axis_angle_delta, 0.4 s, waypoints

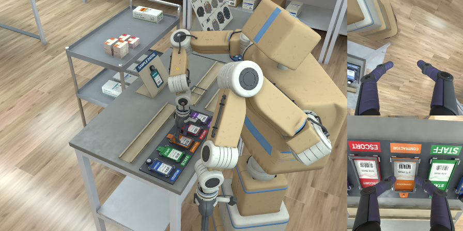R 309 -226 44, 1 0 -100, 59 81 0, 41, tips 0 -28 146, 0 29 147. L 324 333 226, 0 0 -100, 22 98 0, 53, tips 0 35 146, 0 -35 147. Base. Camera 492 925 1204, -9 -74 -66, -99 13 0

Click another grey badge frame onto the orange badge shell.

right position: 0.0 0.0 -0.6; rotation: 0.19 0.98 0.05 0.4; gripper: 2.6; thumb: 0.0 1.5 -0.4; index: 0.0 -2.3 -0.7
left position: 0.0 0.1 0.0; gripper: 5.3; thumb: 0.0 0.0 0.0; index: 0.0 -0.1 0.0
base: 0.0 0.0 -0.1
